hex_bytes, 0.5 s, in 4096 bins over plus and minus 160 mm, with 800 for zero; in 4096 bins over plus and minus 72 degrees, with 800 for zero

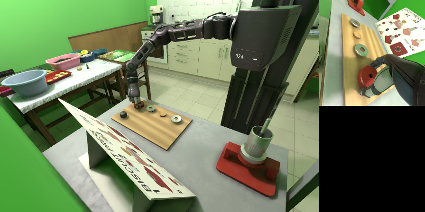R -150 463 680, 0 100 0, 13 0 -99, 62, tips 13 3 104, 20 78 106, 6 77 106, -8 33 55, -18 33 50. Base. Camera 1327, -4 58 81, 100 7 0

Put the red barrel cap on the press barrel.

8008008008008008004CB8017EE7FF7FF7CD7FF7FF8047F4800800800800800800800800800
